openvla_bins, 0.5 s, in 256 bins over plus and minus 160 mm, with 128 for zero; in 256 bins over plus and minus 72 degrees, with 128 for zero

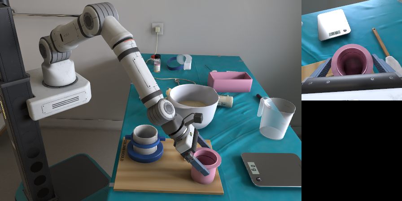R 184 195 898, 68 70 21, -23 48 -85, 110. Base. Camera 701, 2 -87 -49

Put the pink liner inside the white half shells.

128 128 128 129 128 128 222 128 128 128
